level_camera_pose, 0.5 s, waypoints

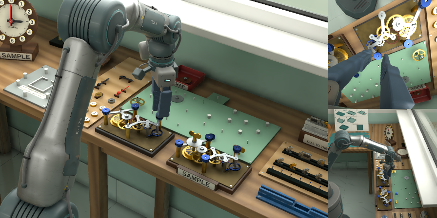R 28 864 1274, 0 100 0, -30 0 96, 27. Base. Camera 934, 3 56 83, 100 -5 0
R507716568500600500470500596027 B500500500

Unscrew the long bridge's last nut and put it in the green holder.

R507722568
